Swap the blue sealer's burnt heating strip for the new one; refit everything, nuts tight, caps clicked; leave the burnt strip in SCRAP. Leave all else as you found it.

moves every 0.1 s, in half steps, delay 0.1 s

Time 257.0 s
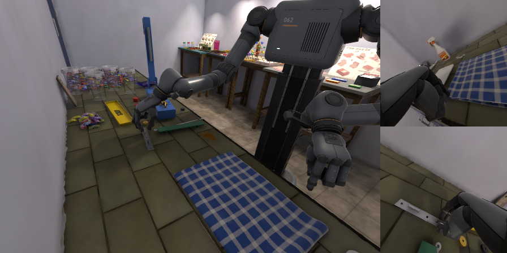C530 R457591405495600491405493471015t516532623i525562625m506564625r487540566e547552479 L578582324489594468530534589000t524456581i524453624m506456575r487459567e681545375

R493460569502502499500
R491474596504502500500
R491480611
R489482618503502501500
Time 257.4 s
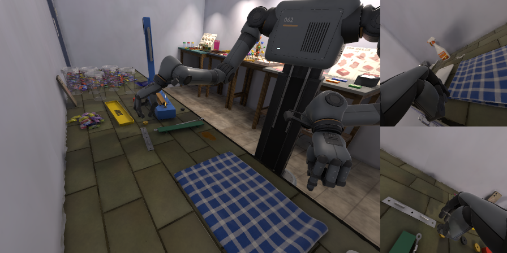C530 R456583421495600493404493472013t516532623i525562625m506562625r487540566e549555491 L578582324489594468530534589000t524456581i524453624m506456575r487459567e681545375

R492484620504502500500
R492484615
R490484616504502499500
R490484616504502500500
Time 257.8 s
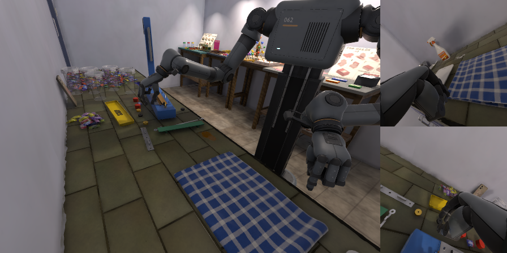C530 R454579446494600495404493472013t516532623i525562625m506562625r487540566e552557505 L578582324489594468530534589000t524456581i524453624m506456575r487459567e681545375

R490484616504502500500
R491486607
R492488589502502499500
R495496564503502501500
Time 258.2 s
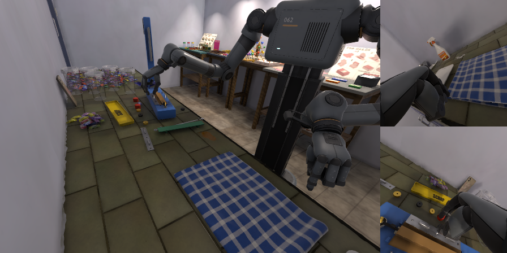C530 R452576470494600497404493473013t516532623i525562625m506562625r487540566e555557517 L578582324489594468530534589000t524456581i524453624m506456575r487459567e681545375

R498510538
R498516518
hold
R500504500
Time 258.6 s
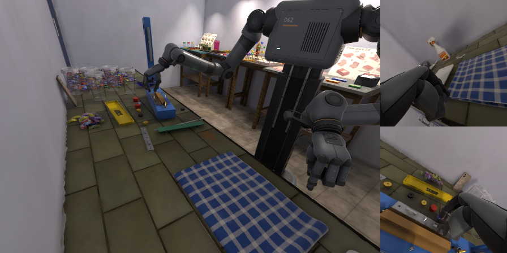C530 R451577477494600498404493474013t516532623i525562625m506562625r487540566e556557519 L578582324489594468530534589000t524456581i524453624m506456575r487459567e681545375

hold
hold
R500500500
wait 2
R500510500
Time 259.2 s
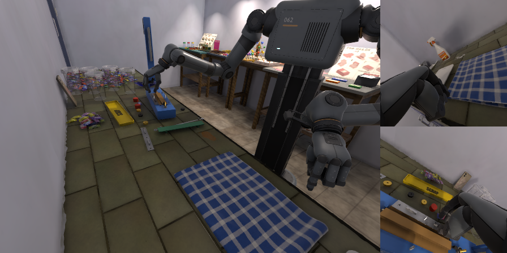C530 R451578477494600498404493474013t516532623i525562625m506562625r487540566e556557519 L578582324489594468530534589000t524456581i524453624m506456575r487459567e681545375

R499522498
R499528498
R499524498t501501501i500497500m500496500
R500514500t501503501i499494500m500493500
